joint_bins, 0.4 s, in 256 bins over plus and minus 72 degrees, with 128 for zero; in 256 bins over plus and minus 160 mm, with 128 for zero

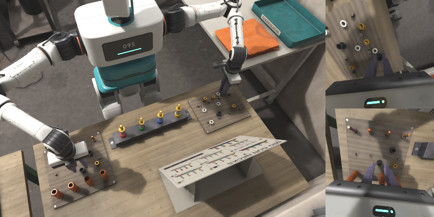R joints 101 62 -105 103 -86 84 -140, 452 -328 53, 0 0 -100, 0 100 0, 34. L joints 114 99 -120 125 83 -87 107, 300 433 18, 0 0 -100, -98 17 0, 19. Torso joints 353. Base. Camera 831 -149 991, -47 22 -85, 37 93 3

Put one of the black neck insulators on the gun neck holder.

128 128 128 128 128 128 128 69 133 125 142 130 141 112 133 0 128 128 128 128
